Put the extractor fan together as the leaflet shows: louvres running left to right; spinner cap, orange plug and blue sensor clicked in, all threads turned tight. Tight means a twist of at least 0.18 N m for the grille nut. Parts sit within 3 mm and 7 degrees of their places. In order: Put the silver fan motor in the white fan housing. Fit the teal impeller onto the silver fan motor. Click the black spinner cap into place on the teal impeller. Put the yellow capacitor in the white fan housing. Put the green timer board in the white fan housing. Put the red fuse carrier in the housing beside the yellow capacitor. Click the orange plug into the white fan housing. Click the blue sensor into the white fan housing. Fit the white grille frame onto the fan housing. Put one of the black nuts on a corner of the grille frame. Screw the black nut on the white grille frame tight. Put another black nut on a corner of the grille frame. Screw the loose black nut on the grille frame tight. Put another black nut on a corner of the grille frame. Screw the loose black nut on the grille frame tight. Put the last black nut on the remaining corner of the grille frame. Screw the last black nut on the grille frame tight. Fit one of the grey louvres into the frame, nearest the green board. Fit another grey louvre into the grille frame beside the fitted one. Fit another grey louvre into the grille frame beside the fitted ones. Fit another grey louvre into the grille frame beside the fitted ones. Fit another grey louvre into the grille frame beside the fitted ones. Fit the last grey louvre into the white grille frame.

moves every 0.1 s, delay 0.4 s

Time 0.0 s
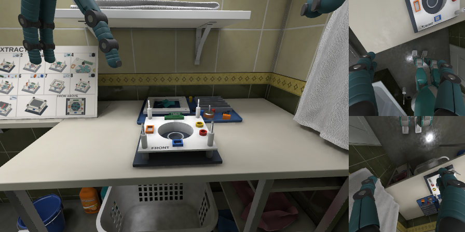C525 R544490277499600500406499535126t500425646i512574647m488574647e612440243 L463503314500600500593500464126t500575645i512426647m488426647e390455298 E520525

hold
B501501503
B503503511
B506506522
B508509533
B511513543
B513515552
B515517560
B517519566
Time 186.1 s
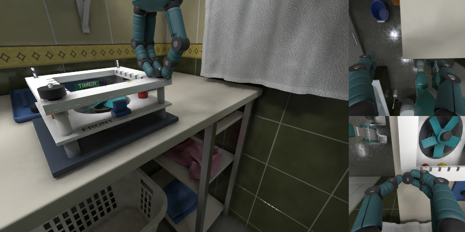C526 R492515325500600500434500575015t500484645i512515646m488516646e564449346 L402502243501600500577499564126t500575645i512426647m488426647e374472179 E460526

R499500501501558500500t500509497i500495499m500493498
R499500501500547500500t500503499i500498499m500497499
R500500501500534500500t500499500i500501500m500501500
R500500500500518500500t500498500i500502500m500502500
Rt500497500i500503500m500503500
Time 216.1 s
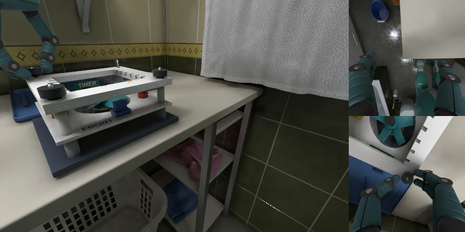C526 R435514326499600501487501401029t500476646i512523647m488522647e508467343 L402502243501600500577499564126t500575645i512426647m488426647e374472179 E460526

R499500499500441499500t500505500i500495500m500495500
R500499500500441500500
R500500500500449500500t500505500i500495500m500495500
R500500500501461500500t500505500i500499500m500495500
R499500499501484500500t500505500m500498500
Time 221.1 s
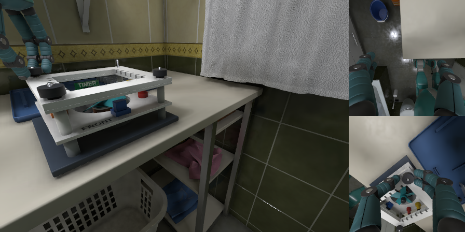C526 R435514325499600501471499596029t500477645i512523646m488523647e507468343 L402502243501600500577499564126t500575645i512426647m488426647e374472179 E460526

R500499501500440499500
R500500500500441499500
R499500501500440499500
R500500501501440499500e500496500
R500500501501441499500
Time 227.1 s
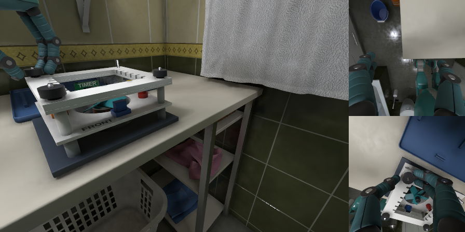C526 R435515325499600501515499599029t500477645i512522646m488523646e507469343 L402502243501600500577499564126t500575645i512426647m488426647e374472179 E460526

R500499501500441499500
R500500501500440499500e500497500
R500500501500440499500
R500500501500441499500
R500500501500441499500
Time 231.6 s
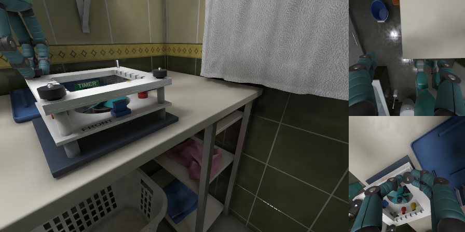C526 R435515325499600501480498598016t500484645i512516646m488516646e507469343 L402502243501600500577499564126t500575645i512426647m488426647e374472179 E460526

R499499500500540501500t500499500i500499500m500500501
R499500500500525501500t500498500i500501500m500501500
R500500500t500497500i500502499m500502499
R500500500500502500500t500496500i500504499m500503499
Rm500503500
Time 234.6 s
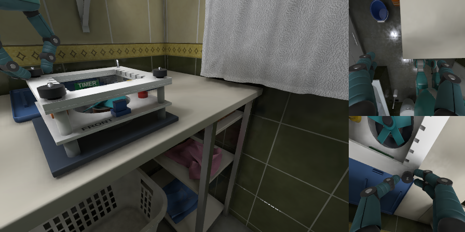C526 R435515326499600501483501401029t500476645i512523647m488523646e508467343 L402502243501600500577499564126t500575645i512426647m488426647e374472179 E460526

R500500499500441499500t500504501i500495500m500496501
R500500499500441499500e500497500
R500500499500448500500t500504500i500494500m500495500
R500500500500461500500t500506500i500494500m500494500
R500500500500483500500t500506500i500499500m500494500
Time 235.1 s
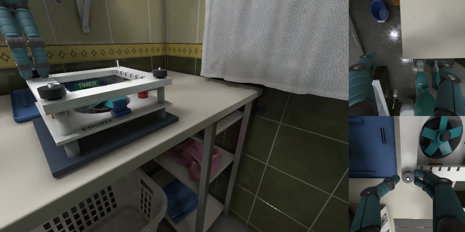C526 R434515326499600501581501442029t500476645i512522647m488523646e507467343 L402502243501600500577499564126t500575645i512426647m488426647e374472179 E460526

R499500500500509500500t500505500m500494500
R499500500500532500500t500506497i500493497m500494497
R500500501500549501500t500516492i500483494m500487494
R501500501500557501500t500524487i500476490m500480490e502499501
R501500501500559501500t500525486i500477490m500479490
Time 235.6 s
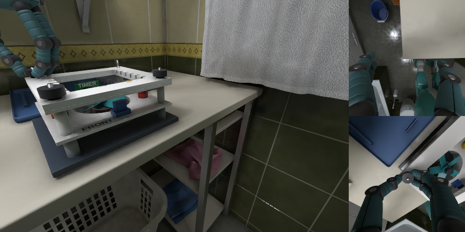C526 R435515325499600501600501503018t500483646i512518648m488517648e507467343 L402502243501600500577499564126t500575645i512426647m488426647e374472179 E460526

R500499500500559501500t500526486
R501499500500559501500m500480491
R501499500499559501500e500498500
R501499499499559501500
R501499499500559501500
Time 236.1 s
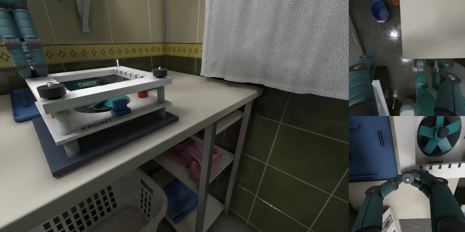C526 R435515326499600501560502420013t500485645i512515646m488515646e508467343 L402502243501600500577499564126t500575645i512426647m488426647e374472179 E460526

R501499499500558501500
R500499498500558501500e500499500
R500499498500559501500
R500499498500560501500
R500499498500559501500
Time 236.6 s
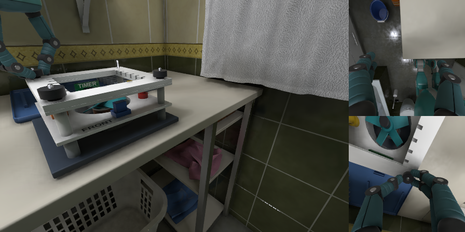C526 R435515326499600501456501410013t500485645i512515646m488514646e508468343 L402503243501600500577499564126t500575645i512426647m488426647e374472179 E460526

R499499498500559501500e500499500
R499499498500559501500
R499499498500556501500
R498499499500551501500
R498499499500546501500
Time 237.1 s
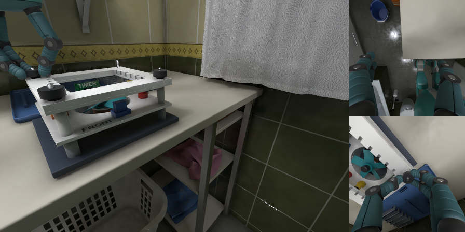C526 R436515325499600501400499499013t500485645i512515646m488515646e508469343 L402502243501600500577499564126t500575645i512426647m488426647e374472179 E460526

R498499499500543501500e500498500
R498499499500539501500
R498499500500536501500
R499499500500533501500
R499499500500529501500
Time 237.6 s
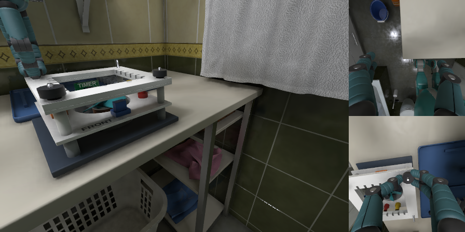C526 R435515325499600501441499581013t500485645i512515646m488515646e507469343 L402502243501600500577499564126t500575645i512426647m488426647e374472179 E460526

R499499500500526500500
R499499500500524500500
R500499500500521500500i500479491m500477490
R501499500500518500500
R502499500500513500500t500525487i500483493m500474489
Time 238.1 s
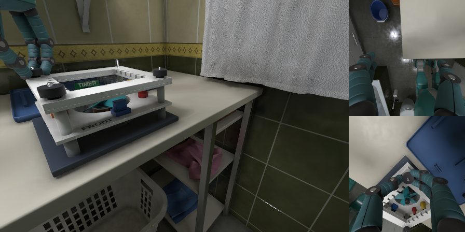C526 R435515325499600501498499600014t500485645i512515646m488516647e507469343 L402502243501600500577499564126t500575645i512426647m488426647e374472179 E460526

hold
hold
Rt500524488i500487494m500475489
R502500499t500512495i500494497m500487496
R501498499t500499500i500501500m500500501
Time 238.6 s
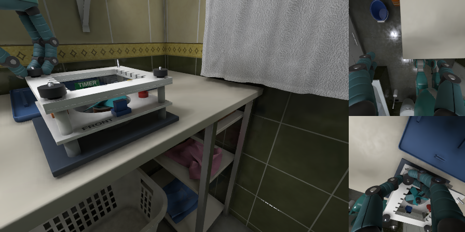C526 R434515325498600501529499596012t500485645i512510646m488518647e507470342 L402502243501600500577499564126t500575645i512426647m488426647e374472179 E460526

R501490500t500498500i500502500m500502500
R502483501500498500500t500500499i500499500m500500499e502487501
R511483508501488500500t500500499i500500499m500501499
R522490518502475500500t500493500i500510500m500505499
R530496526502466500500t500493501m500504500
R534500530502460500500t500494501
R536501532502458499500
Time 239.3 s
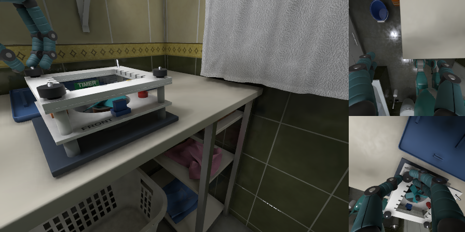C526 R434511325499600501528499596016t500483645i512512646m488519647e507467342 L402502243501600500577499564126t500575645i512426647m488426647e374472179 E460526

R535502532503458499500
R532503533504457499500i500501500
R530505535504458499500e536496504
R525509536505458498500
R520515536506458499500
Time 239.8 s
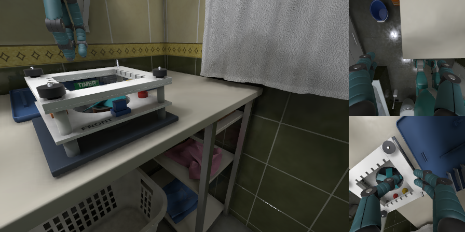C526 R450508339496600504466495594029t500477645i512522646m488523647e524466349 L402502243501600500577499564126t500575645i512426647m488426647e374472179 E460526

R515523536506457498500
R512527537506458498500
R511529537504458496500
R510528537502458494500
R507523538499458492500e488505500
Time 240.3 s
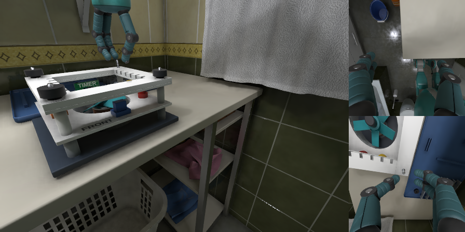C526 R464513358492599510410489541030t500476645i512523646m488523647e543466351 L402502243501600500577499564126t500575645i512426647m488426647e374472179 E460526

R505516539496459491500
R501507537494464491500
R500503533493469492500
R499499525494477494500
R499498517496485496500
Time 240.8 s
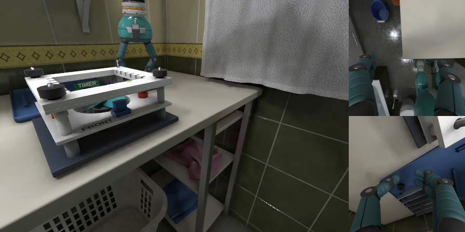C526 R470528379494599508407497465030t500476645i512523646m488523647e545471351 L402502243501600500577499564126t500575645i512426647m488426647e374472179 E460526

R499499509498491498500
R499502503
R500503500
R500502500
R500501500
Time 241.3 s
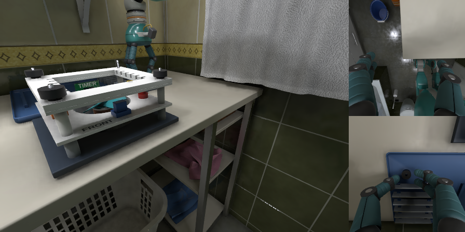C526 R470530394505600496435500424030t500476645i512523646m488523647e525472349 L402502243501600500577499564126t500575645i512426647m488426647e374472179 E460526

hold
R500501500
hold
hold
hold
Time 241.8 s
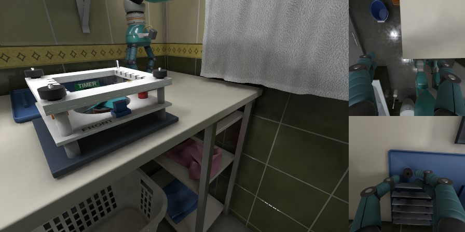C526 R470531395506600496437500422030t500476645i512523646m488523647e523472348 L402502243501600500577499564126t500575645i512426647m488426647e374472179 E460526

R500507499
R501514499
R501516500
R500514501t500504500i500497500m500495500
R500509500i500496500
Rt500505500i500496500m500494499
Rt500504500i500496500m500495500
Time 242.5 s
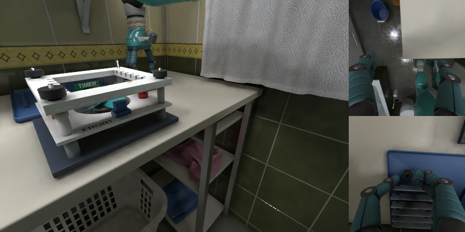C526 R470534395506600496437500422030t500476645i512523646m488523647e524474348 L402502243501600500577499564126t500575645i512426647m488426647e374472179 E460526

Rt500504500i500496500m500495500
Rt500499500i500496500m500501500
Rt500499500i500496500m500501500
Ri500496500
R500501500t500503499i500499500m500498500
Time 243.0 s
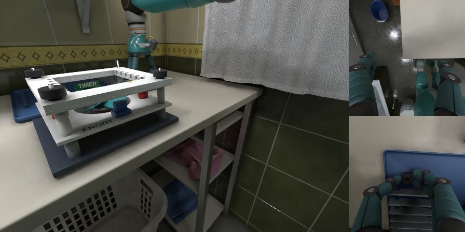C526 R470537395505600496437500422021t500481645i512519646m488518646e524476348 L402502243501600500577499564126t500575645i512426647m488426647e374472179 E460526

Rt500509497i500497498m500494498
Rt500513495i500494497m500490497
Rt500513495i500491496
R500500500t500511496i500491497m500490497
R500496500
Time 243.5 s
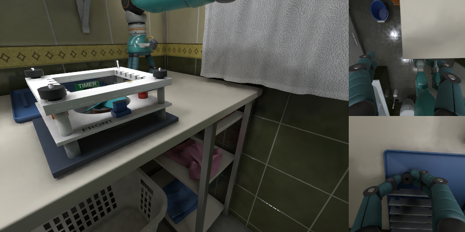C526 R470537395505600496437500422019t500480646i512515647m488518646e524475348 L402502243501600500577499564126t500575645i512426647m488426647e374472179 E460526

R500492499500499500500
R500488493501493502500
R502488485502484503500
R504489476503475504500e537492506
R505490469504467505500
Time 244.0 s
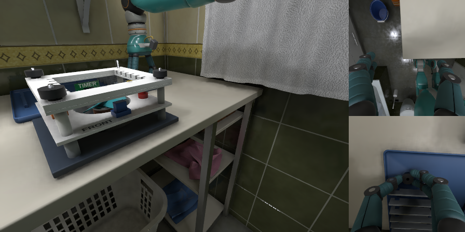C526 R471537395506600496437500422015t500483645i512515646m488517646e524475348 L402502243501600500577499564126t500575645i512426647m488426647e374472179 E460526

R505490466505463504500
R503488466506462503500
R501484468505462501500
R498479470504462499500
R495474473502462497500e501486500
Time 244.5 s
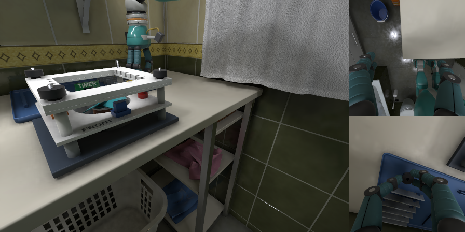C526 R472531385500600502469502405015t500483645i512514646m488517646e539472351 L402502243501600500577499564126t500575645i512426647m488426647e374472179 E460526

R492471475501461496500e494484500
R489470477500461494500
R486472477499462493500
R485477479499466493500
R486481481499471494500
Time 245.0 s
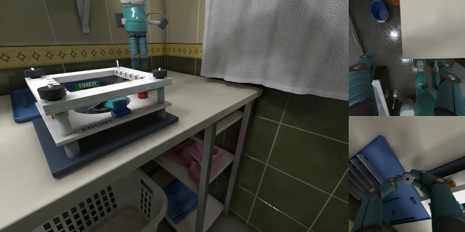C526 R471521368494599510539511409015t500483645i512514646m488517646e549467351 L402502243501600500577499564126t500575645i512426647m488426647e374472179 E460526

R489488486498479495500
R492493490498486497500
R496499495
R499503499500498499500
hold
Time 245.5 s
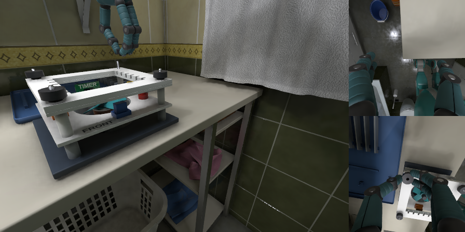C526 R465507356500600508588503453015t500483645i512514646m488517646e539462351 L402503243501600500577499564126t500575645i512426647m488426647e374472179 E460526

R500503501
hold
R500501500
hold
hold
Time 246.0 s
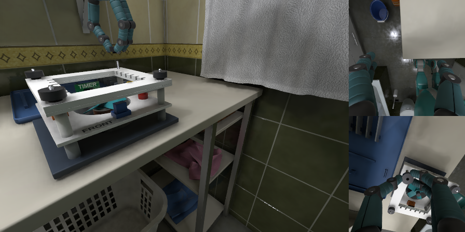C526 R463507354503600506594499465015t500483645i512514646m488517646e535462350 L402503243501600500577499564126t500575645i512426647m488426647e374472179 E460526

R500505500501500500500
R500509501503500499500
R500509501
R500506501
R500506500
R500506500
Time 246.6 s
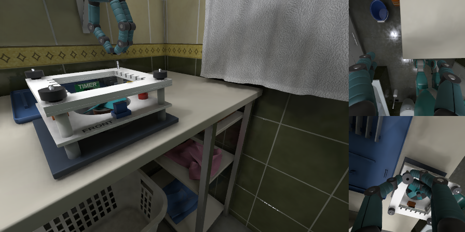C526 R463508354503600507594500465015t500483645i512514646m488517646e535462350 L402503243501600500577499564126t500575645i512426647m488426647e374472179 E460526

R500504500
hold
hold
R500499500
R500495500
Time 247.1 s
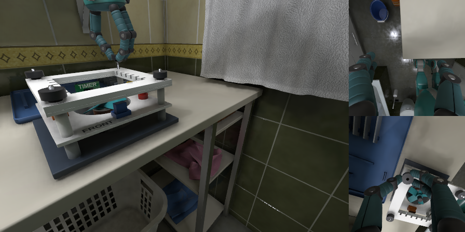C526 R463511354504600509593500464015t500483645i512514646m488516646e535464350 L402503243501600500577499564126t500575645i512426647m488426647e374472179 E460526

hold
R500498499501500500500
hold
R500502500
R500505500
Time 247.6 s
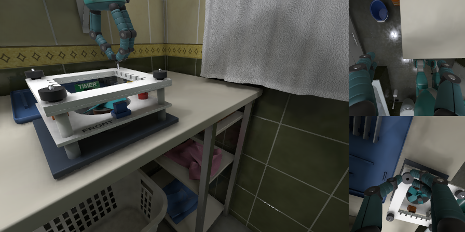C526 R463511354504600509593500464015t500483645i512514646m488516646e535463350 L402503243501600500577499564126t500575645i512426647m488426647e374472179 E460526

R500507500
hold
hold
hold
R500505501t500508497i500493497m500492497
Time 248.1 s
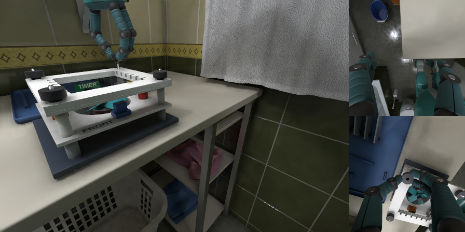C526 R463511354504599510593500464015t500483645i512514646m488516646e535464350 L402503243501600500577499564126t500575645i512426647m488426647e374472179 E460526

R500509501t500505499i500495499m500495499
R500507500t500502500i500498500m500498500
Rt500499500i500501500m500501500
Rt500498500i500502500m500502500
Rt500497499i500503499m500503499
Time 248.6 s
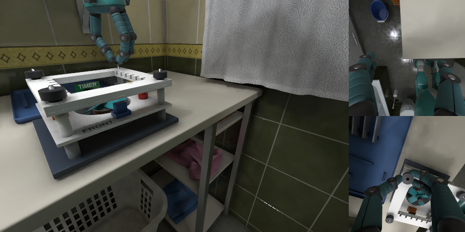C526 R463513354504599510593500464015t500483645i512515646m488517646e535464350 L402503243501600500577499564126t500575645i512426647m488426647e374472179 E460526

Rt500497500i500504500m500503500
Rt500498500i500503500m500503500
Rt500499500
Rt500499500i500503500m500501500
R500500500500494499500t500498500e499495500
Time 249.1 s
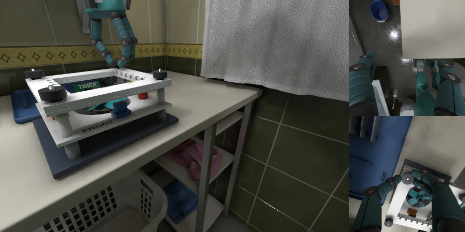C526 R463515354504599510593500464021t500480645i512517646m488520646e535465351 L402503243501600500577499564126t500575645i512426647m488426647e374472179 E460526

R500500500499487499500
R499500500495484502500
R499501499491485505500t500503500i500497500m500497500
R500501499494491504500t500504500i500496500m500496500
Rm500496500
Rt500504500i500496500m500496500
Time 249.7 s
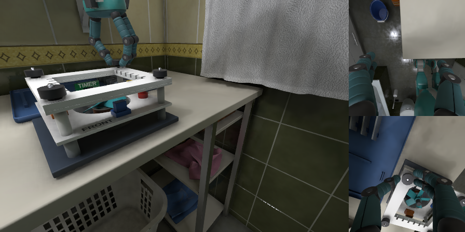C526 R463514354504599510596499473027t500477645i512521646m488522646e535464351 L402502243501600500577499564126t500575645i512426647m488426647e374472179 E460526

Rt500504500i500496500m500496500
R499500500499500500500t500501500i500501500m500501500
Rt500503499i500497499m500497499
Rt500508497i500493498m500493498
R500500500500502500500t500511495i500489496m500489496
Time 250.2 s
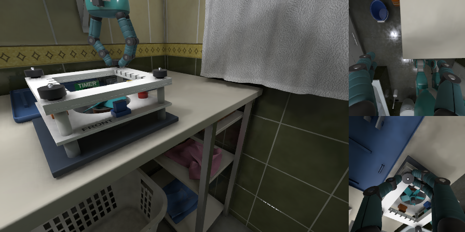C526 R463514354498600502599502487020t500481645i512518646m488518647e538465351 L402502243501600500577499564126t500575645i512426647m488426647e374472179 E460526

R500500500500512500500
R500500501500525500500t500511496m500489497
R500500501500541501500i500491497m500490497
R500500501500553501500
R501500500500558501500e501497500
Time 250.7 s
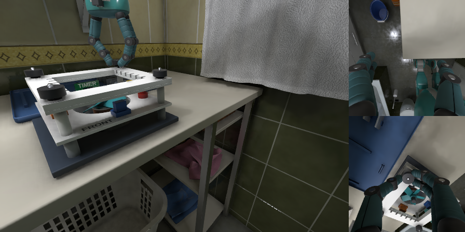C526 R463514354499600501599502484017t500483645i512517646m488517646e538465351 L402502243501600500577499564126t500575645i512426647m488426647e374472179 E460526

R501500500500560501500
R501500500499560501500
R501500500499560501500
R500500500499560501500e500498500
R500500499499559500500
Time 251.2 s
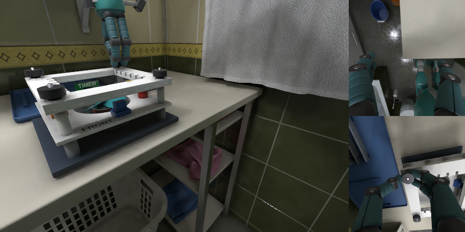C526 R463514354498600502551502414016t500483645i512516646m488516646e538465351 L402502243501600500577499564126t500575645i512426647m488426647e374472179 E460526

R500500499500560501500
R500500499500560501500
R500500499499559501500e501497500
R500500498499559501500
R499500498500560501500
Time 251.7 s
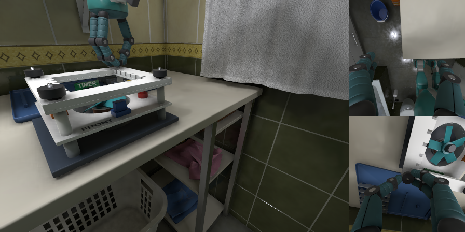C526 R463514354499600501445500417016t500483645i512516646m488516646e539464351 L402502243501600500577499564126t500575645i512426647m488426647e374472179 E460526

R499500499500560501500
R499500499499560501500
R499500499499560501500e499498500
R498500499500559501500
R498500499500559501500
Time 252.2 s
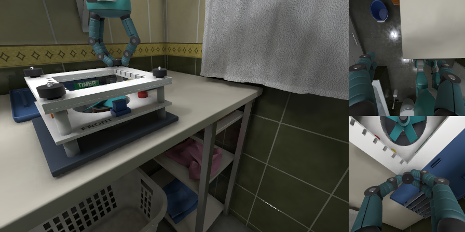C526 R464514354499600502401499513016t500483645i512516646m488516646e539464351 L402502243501600500577499564126t500575645i512426647m488426647e374472179 E460526

R498500499500560502500e500499500
R498500500500560502500
R498500500500559501500
R498500500500560501500e498499500
R498500501500560501500
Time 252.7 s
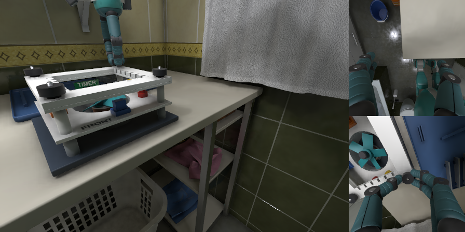C526 R462509349499600501468499595016t500483645i512516646m488516646e538459347 L401497239501600500576499564126t500575645i512426647m488426647e373467175 E460526

R498499501500558501500t500509497i500494499m500493498
R499500501500547501500t500503499i500498499m500498499e500498500
R499500501500534501500t500499500i500501500m500501500
R499500501500518500500t500497500i500502500m500501500
R500500500500506500500t500496500i500503500m500502500
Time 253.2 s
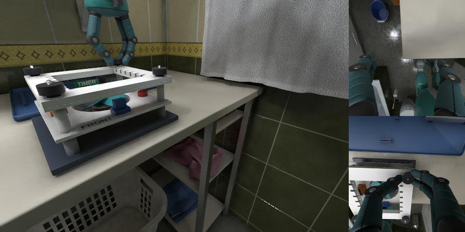C526 R462509349499600501571500570016t500483645i512516646m488516646e537458347 L401497239501600500576499564126t500575645i512426647m488426647e373466175 E460526

Rt500496500i500503500m500502500
R500500500500500500500i500503499m500502499
R500500500500498500500
R500500500500488500500i500501500
R501500500500475499500t500499500m500501500
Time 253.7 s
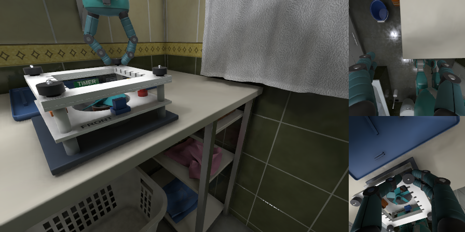C526 R462509350498600502594501534022t500480645i512519646m488520647e537457347 L401496239501600500576499564126t500575645i512426647m488426647e373466175 E460526

R501501500500459499500
R500501499500447499500t500499500i500501500e500500500
R500500499500442499500t500499500
R501499500501441500500i500501501
R501500500500440500500e502500500
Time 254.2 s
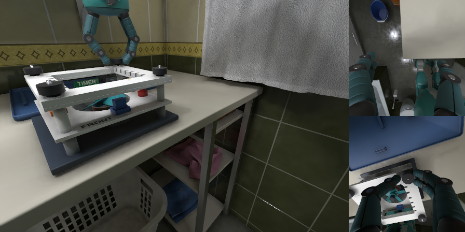C526 R462509350499600501582500558026t500478645i512521646m488521646e537458347 L401496239501600500576499564126t500575645i512426647m488426647e373466175 E460526

R501500500500440499500
R501500500501441499500m500501501
R501500500501441499500e501499500
R501500501500441499500
R501500501500440499500
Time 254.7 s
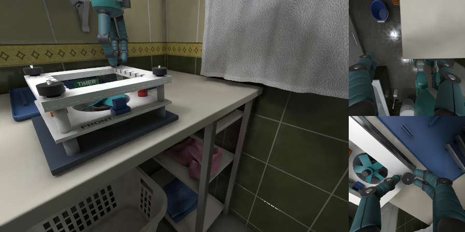C526 R462509349498600501486499599028t500477645i512523647m488522646e538458347 L401496239501600500576499565126t500575645i512426647m488426647e373466175 E460526

R500500501500441499500
R500500501500441499500e499500500
R500500501500441499500
R500500501501440499500
R499501501501441499500e499498500
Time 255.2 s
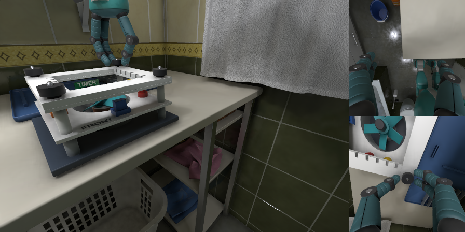C526 R463509350498600501405498531029t500477645i512523647m488523647e538459347 L401497239501600500576499564126t500575645i512426647m488426647e373467175 E460526

R499500500500441499500
R499499500500441499500
R499500500500440499500
R499501501500440499500e499501500
R499500500500441500500
